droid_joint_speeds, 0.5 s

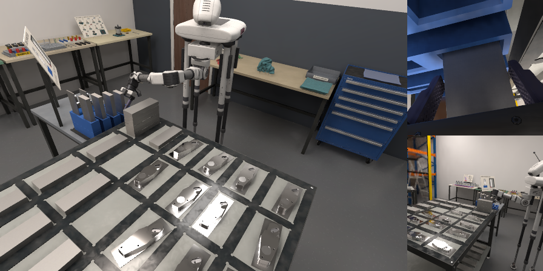R joints 5 101 103 114 129 87 70, 617 -429 58, 68 -19 -71, 26 96 0, 85. Torso joints 675. Base. Camera 1751 502 820, -78 -23 -58, -32 94 6

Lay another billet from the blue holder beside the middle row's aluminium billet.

[-0.02, 0.05, -0.06, 0.02, -0.06, 0.02, 0.03, 0.41, 0.000, 0.000, 0.000, 0.000]
